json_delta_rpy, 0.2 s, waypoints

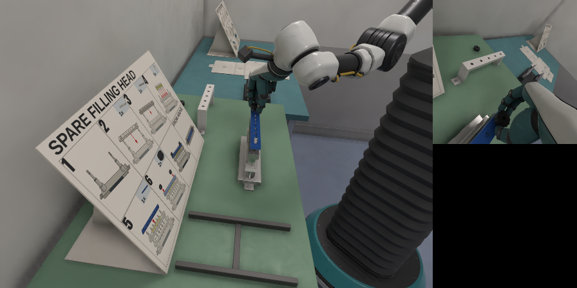R 561 -330 135, 2 -1 -100, -43 -90 0, 22, tips 13 27 124, 24 65 125, 6 64 125, -10 43 55, -22 42 51. Base. Camera 1064 105 470, -52 -62 -59, -79 61 6

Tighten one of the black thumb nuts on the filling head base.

{"arm": {"position": {"x": 0.8, "y": -0.1, "z": 1.0}, "rotation": {"roll": 0.0, "pitch": 0.6, "yaw": 0.5}, "grip": 0.22, "thumb": {"thumb_x": 0.0, "thumb_y": -1.0, "thumb_z": 0.0}, "index": {"index_x": 0.0, "index_y": 1.1, "index_z": 0.1}, "middle": {"middle_x": 0.0, "middle_y": 1.1, "middle_z": 0.0}, "ring": {"ring_x": -0.1, "ring_y": 0.3, "ring_z": -0.2}, "little": {"little_x": 0.4, "little_y": 0.0, "little_z": 0.0}}, "base": {"forward": 0.3, "left": 0.0, "turn_left": 0.0}}
